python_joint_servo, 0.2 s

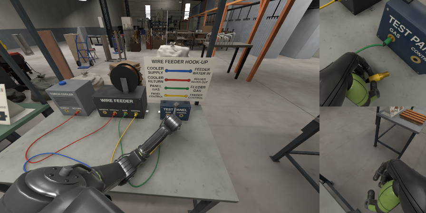R joints 34 82 -18 136 67 -84 104, 408 -310 250, 24 44 -87, 70 -70 -16, 12, tips 17 27 106, 17 67 108, 6 43 74, -10 40 66, -21 39 60. L joints 27 10 -23 102 -3 -100 124, 559 166 62, 55 -40 -73, -8 -90 43, 3, tips 18 -33 106, 18 -58 108, 7 -45 63, -10 -43 56, -22 -42 51. Torso joints 436. Base. Camera 99 39 598, 70 37 -61, 47 -88 0
right.servo_j([0.602, 1.437, -0.310, 2.368, 1.166, -1.470, 1.813])
right.gripper.move(0.012)
right.move_thumb(0.017, 0.027, 0.106)
right.move_index(0.017, 0.067, 0.108)
right.move_middle(0.006, 0.043, 0.074)
right.move_ring(-0.010, 0.040, 0.066)
right.move_little(-0.021, 0.039, 0.060)
left.servo_j([0.476, 0.182, -0.408, 1.776, -0.061, -1.745, 2.164])
left.gripper.move(0.003)
left.move_thumb(0.018, -0.033, 0.106)
left.move_index(0.018, -0.058, 0.108)
left.move_middle(0.007, -0.045, 0.063)
left.move_ring(-0.010, -0.043, 0.056)
left.move_little(-0.022, -0.042, 0.051)
torso.move(0.436)
base.move(0.000, 0.000, 0.000)

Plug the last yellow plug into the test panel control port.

right.servo_j([0.598, 1.440, -0.309, 2.370, 1.166, -1.465, 1.815])
right.move_index(0.017, 0.066, 0.108)
right.move_ring(-0.010, 0.041, 0.065)
left.servo_j([0.587, 0.124, -0.441, 1.587, -0.054, -1.744, 2.331])
left.gripper.move(0.000)
left.move_thumb(0.020, -0.050, 0.096)
left.move_index(0.022, -0.041, 0.097)
left.move_ring(-0.011, -0.042, 0.056)
left.move_little(-0.021, -0.041, 0.051)
